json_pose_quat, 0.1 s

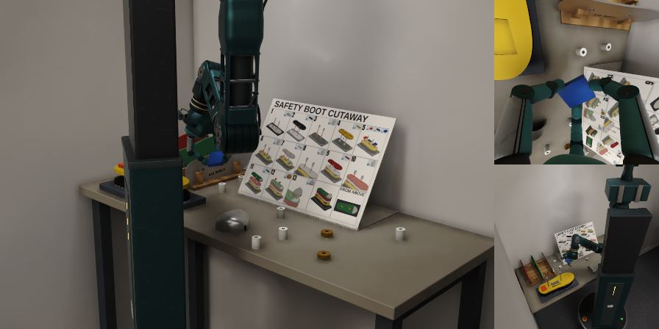R 88 334 196, 36 28 -89, 93 -1 37, 47, tips 0 -31 152, 27 16 152, -29 17 152. Base. Camera -245 -1390 662, 23 94 -27, 97 -24 0
{"arm": {"position": [0.088, 0.334, 0.196], "rotation": [0.035, 0.671, 0.704, 0.229], "gripper": 0.047, "thumb": [0.000, -0.031, 0.152], "index": [0.027, 0.016, 0.152], "middle": [-0.029, 0.017, 0.152]}, "base": [0.000, 0.000, 0.000]}

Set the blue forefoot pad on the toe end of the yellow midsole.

{"arm": {"position": [0.027, 0.344, 0.219], "rotation": [0.015, 0.769, 0.624, 0.136], "gripper": 0.032, "thumb": [0.000, -0.020, 0.148], "index": [0.018, 0.010, 0.149], "middle": [-0.017, 0.005, 0.147]}}
